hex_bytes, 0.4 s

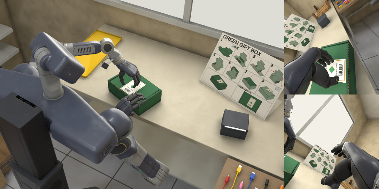R -13 1068 1004, 65 50 57, 37 -87 33, 83, tips 15 -2 125, 21 96 126, 4 96 125, -12 97 122, -27 95 107. L -50 1149 1226, 0 100 0, -96 0 29, 44, tips 15 -18 124, 21 -76 125, 4 -77 126, -12 -77 122, -28 -79 109. Base. Camera 1263, 1 71 71, 100 -2 0

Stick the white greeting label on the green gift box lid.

80080080080080080022E80080080080080080080080080080080080080080080081286A65C80080080030F8018F78047FC7047F680070E7F180070F80080B72F7E6800800800
